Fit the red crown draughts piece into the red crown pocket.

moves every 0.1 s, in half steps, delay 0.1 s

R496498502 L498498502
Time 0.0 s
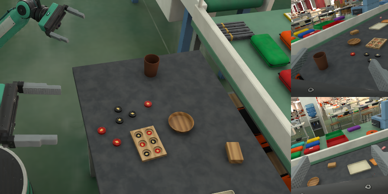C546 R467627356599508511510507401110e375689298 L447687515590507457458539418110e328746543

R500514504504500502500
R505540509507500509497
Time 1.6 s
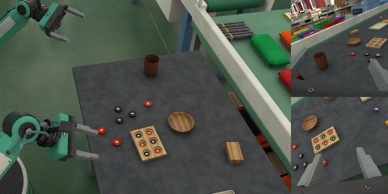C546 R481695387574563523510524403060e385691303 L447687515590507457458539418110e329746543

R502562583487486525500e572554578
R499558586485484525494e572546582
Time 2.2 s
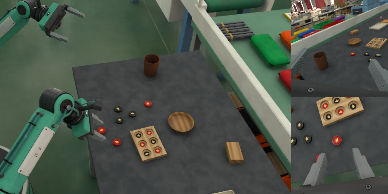C546 R481715416549584521522511403046e408706329 L447687515590507457458539418110e329746543

R485538585482484518500e549512588
R482536573482484514500e536510576
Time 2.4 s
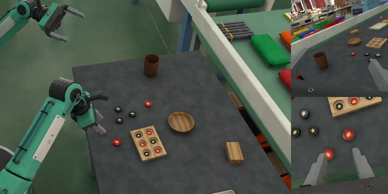C546 R480720426541590517527506404046e415708339 L447688515590507457458539418110e328746543

R485534551487488511500
R491532529493494507500
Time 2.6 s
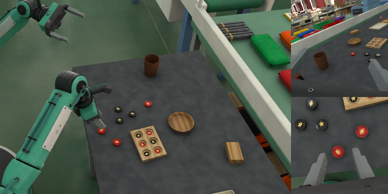C546 R479723432536592514531502405046e419709348 L447687515590507457458539418110e328746543

R495522512498498504500
hold
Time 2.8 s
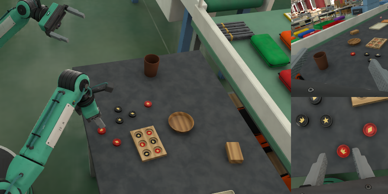C546 R478727435533594512534500406046e420710351 L447687515590507457458539418110e328746543

R498500500
hold
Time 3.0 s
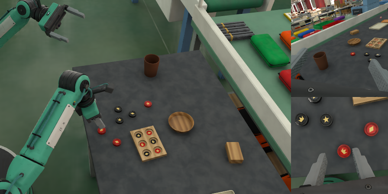C546 R478728436533594512534500406046e420710352 L447687515590507457458539418110e328746543

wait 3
R496496500
hold
hold
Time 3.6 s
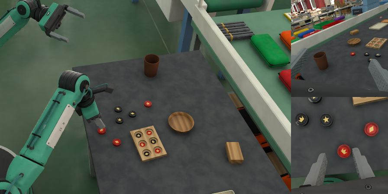C546 R478728436533594512534500406046e420710352 L447687515590507457458539418110e328746543

R500500498
R504512496
